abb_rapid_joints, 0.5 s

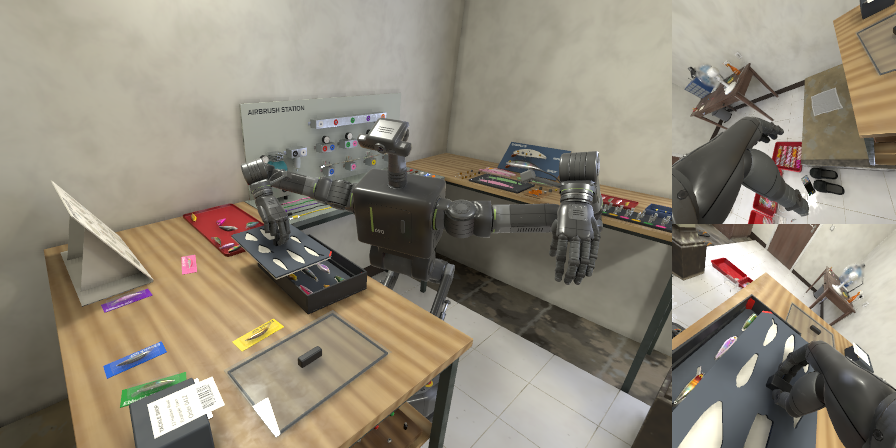R joints 138 73 -99 114 124 -72 -24, 429 -242 127, -1 1 -100, 39 92 0, 12, tips 15 32 124, 24 60 125, 7 60 125, -11 42 56, -22 41 51. L joints 80 105 -22 110 100 -94 22, 351 490 218, 0 0 -100, -98 -17 0, 96, tips 15 12 123, 21 -106 124, 4 -106 125, -13 -107 122, -28 -104 102. Torso joints 128. Base. Camera 1203 422 625, -78 -47 -41, -51 86 0
T_ROB_R: MoveAbsJ [137.9,72.8,-99.4,114.5,123.6,-72.1,-23.6], vmax, fine, tool0;
T_ROB_R: g_MoveTo 12.4;
T_ROB_R: Set_thumb [15.3,32.4,124.0];
T_ROB_R: Set_index [23.8,59.6,125.3];
T_ROB_R: Set_middle [7.1,59.9,125.2];
T_ROB_R: Set_ring [-10.5,42.2,56.0];
T_ROB_R: Set_little [-21.9,41.4,50.8];
T_ROB_L: MoveAbsJ [79.8,105.4,-21.7,110.1,99.6,-93.9,21.6], vmax, fine, tool0;
T_ROB_L: g_MoveTo 96.0;
T_ROB_L: Set_thumb [15.1,12.0,123.1];
T_ROB_L: Set_index [21.1,-105.7,124.2];
T_ROB_L: Set_middle [4.0,-106.2,125.3];
T_ROB_L: Set_ring [-12.5,-106.9,121.5];
T_ROB_L: Set_little [-28.1,-104.4,102.2];
Set_torso [128.4];
Set_base [0.0,0.0,0.0];

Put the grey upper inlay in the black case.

T_ROB_R: MoveAbsJ [139.3,69.0,-101.7,123.5,123.0,-61.0,-11.7], vmax, fine, tool0;
T_ROB_R: g_MoveTo 0.0;
T_ROB_R: Set_thumb [18.1,56.3,114.6];
T_ROB_R: Set_index [21.5,47.0,121.2];
T_ROB_R: Set_middle [5.1,46.9,119.2];
T_ROB_R: Set_ring [-10.7,42.4,55.8];
T_ROB_R: Set_little [-21.5,41.4,50.7];
T_ROB_L: MoveAbsJ [79.8,105.4,-21.2,110.0,99.7,-94.2,21.6], vmax, fine, tool0;
Set_torso [127.3];
